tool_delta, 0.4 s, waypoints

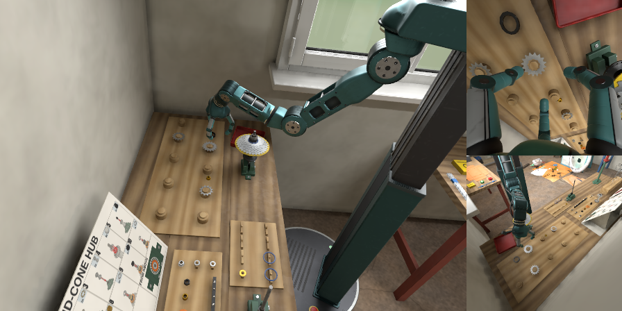R 11 784 1041, 1 100 -1, 53 -1 -85, 76, tips 0 -48 153, 39 23 153, -39 23 153. Base. Camera 914, 7 66 75, 99 -11 0

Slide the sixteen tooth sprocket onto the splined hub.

R489480539501499500493t500502499i499500500m501500500 B500500500
